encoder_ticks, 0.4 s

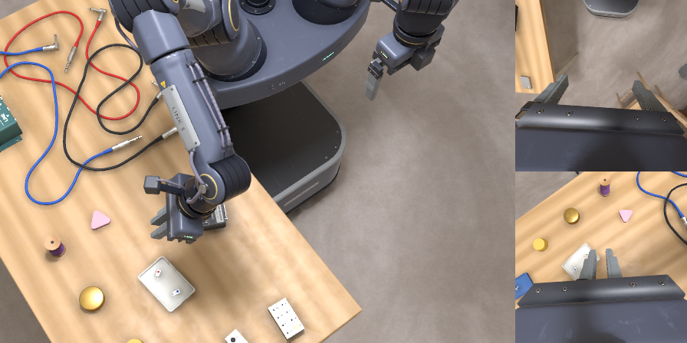R joints 36 21 18 91 -59 80 -58, 375 -528 135, -29 -47 -83, -85 52 0, 16. L joints -43 38 -1 58 -14 97 42, 443 -52 302, 0 0 -100, 0 100 0, 110. Torso joints 436. Camera 830 -679 1280, -34 29 -89, 59 80 3
2462,2292,2249,3078,1374,2961,1389,16,1554,2482,2032,2708,1888,3155,2528,110,436

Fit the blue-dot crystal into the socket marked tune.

2428,2406,2244,3071,1188,2909,1395,16,1554,2482,2032,2708,1889,3155,2528,110,436
